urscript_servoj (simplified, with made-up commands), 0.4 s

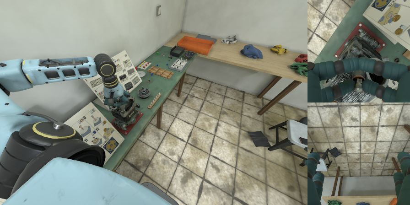R joints -13 92 31 128 90 -87 -51, 419 -340 1137, 34 0 -94, 0 100 0, 112, tips 19 -66 131, 19 66 131, -19 66 131, -19 -66 131. L joints 36 101 -43 126 93 -80 -22, 346 388 1021, 0 0 -100, -63 78 0, 0, tips 19 5 106, 19 -4 106, -19 -12 109, -19 12 109. Torso joints 768. Base. Head 31 49. Camera 119 41 1465, 56 34 -75, 52 -85 0
right: servoj([-0.2315, 1.5977, 0.5401, 2.2354, 1.5672, -1.5252, -0.8900])
right: rq_move(0)
right: set_thumb([0.019, -0.066, 0.131])
right: set_index([0.019, 0.066, 0.131])
right: set_middle([-0.019, 0.066, 0.131])
right: set_ring([-0.019, -0.066, 0.131])
left: servoj([0.6275, 1.7565, -0.7453, 2.2017, 1.6286, -1.3922, -0.3819])
left: rq_move(255)
left: set_thumb([0.019, 0.005, 0.106])
left: set_index([0.019, -0.004, 0.106])
left: set_middle([-0.019, -0.012, 0.109])
left: set_ring([-0.019, 0.012, 0.109])
set_torso([0.768])
set_base([0.000, 0.000, 0.0000])
set_head([0.5483, 0.8502])

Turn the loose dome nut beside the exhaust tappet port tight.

left: servoj([0.6285, 1.7570, -0.7444, 2.2016, 1.6301, -1.3926, -0.3859])
left: rq_move(206)
left: set_thumb([0.019, 0.020, 0.109])
left: set_index([0.019, -0.021, 0.108])
left: set_middle([-0.019, -0.017, 0.108])
left: set_ring([-0.019, 0.017, 0.108])
set_base([0.000, 0.000, 0.0001])
